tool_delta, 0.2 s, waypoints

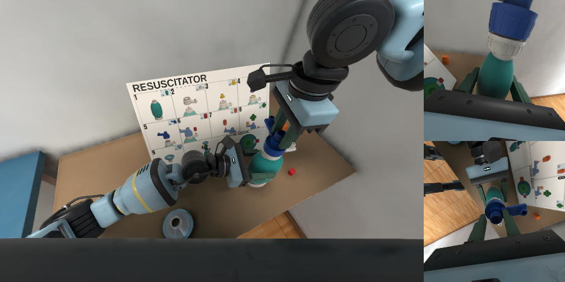R 154 282 222, 0 100 -1, -14 1 99, 36. L 158 416 223, 98 17 13, 13 -1 -99, 63. Base. Camera 540, 0 81 59, 100 0 0

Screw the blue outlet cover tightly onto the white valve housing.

R500501502500500453501 L499502500499499501497 B500500500
